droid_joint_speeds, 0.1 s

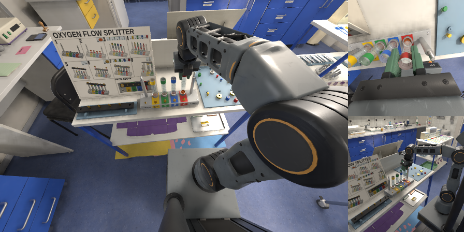R joints -19 -6 107 -4 64 15, 430 115 152, 26 2 -97, 9 -100 0, 23. Torso joints 302. Base. Camera 8 166 495, 52 -1 -86, -1 -100 0

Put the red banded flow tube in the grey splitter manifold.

[0.00, 0.00, 0.00, 0.00, 0.00, 0.00, 0.86, 0.000, 0.000, 0.000, 0.00]
